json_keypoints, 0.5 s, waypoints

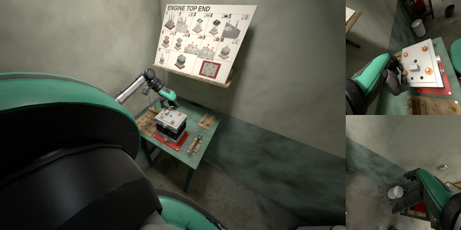R 378 -440 493, 0 0 -100, 100 0 0, 96, tips 15 -12 123, 21 106 124, 4 106 125, -13 107 122, -28 104 102. L 412 410 185, 0 0 -100, -54 84 0, 10, tips 17 -29 106, 17 -65 108, 6 -43 74, -10 -41 66, -22 -39 60. Base. Head 43 45. Camera 64 56 640, 51 48 -71, 68 -73 -1
{"right": {"points": [378.5, -439.8, 612.9, 320.4, -439.8, 492.9, 436.4, -439.8, 492.8], "thumb": [14.9, -12.0, 123.1], "index": [21.1, 105.6, 124.2], "middle": [3.9, 106.3, 125.3], "ring": [-12.6, 106.7, 121.6], "little": [-28.2, 104.4, 102.2]}, "left": {"points": [411.2, 410.0, 305.2, 403.3, 423.0, 185.2, 419.8, 397.6, 185.2], "thumb": [17.4, -28.8, 106.2], "index": [17.5, -65.0, 108.0], "middle": [6.4, -43.1, 73.9], "ring": [-9.9, -40.6, 65.8], "little": [-21.6, -39.4, 59.5]}, "base": [0.0, 0.0, 0.000], "head": [0.751, 0.784]}

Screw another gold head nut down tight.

{"right": {"points": [377.7, -439.9, 613.0, 319.7, -439.9, 493.0, 435.7, -439.9, 493.0]}, "left": {"points": [407.7, 411.9, 305.2, 392.2, 415.3, 185.3, 422.2, 410.7, 185.1], "thumb": [17.3, -28.2, 105.9], "index": [17.4, -64.9, 107.9], "middle": [6.4, -43.2, 74.1], "ring": [-10.0, -40.4, 65.1], "little": [-21.5, -39.5, 59.3]}, "base": [-0.3, 0.0, 0.000]}
